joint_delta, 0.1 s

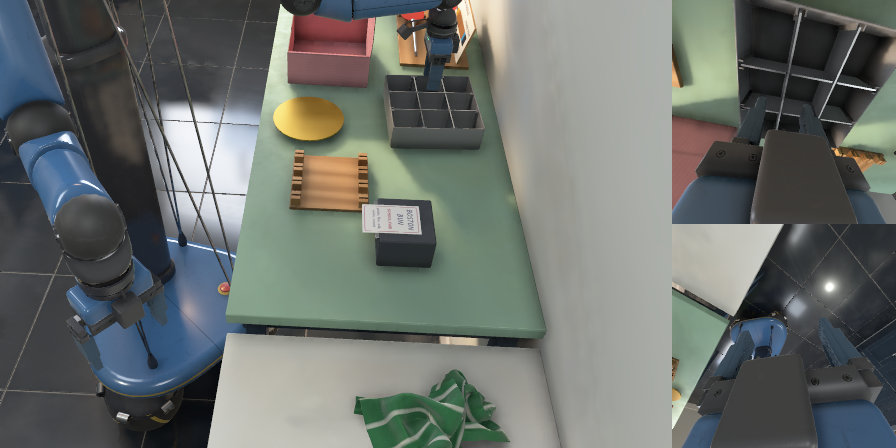R joints 15 26 86 0 -112 -15, 562 -343 209, 0 0 -100, 0 -100 0, 94. L joints 54 22 73 0 -95 -8, 370 612 104, 0 0 -100, 72 -69 0, 50. Torso joints 845. Base. Camera 1092 -522 980, -45 51 -73, 72 70 5

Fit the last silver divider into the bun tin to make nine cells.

R500500501500500500500 L500453636500409500503 B500500500
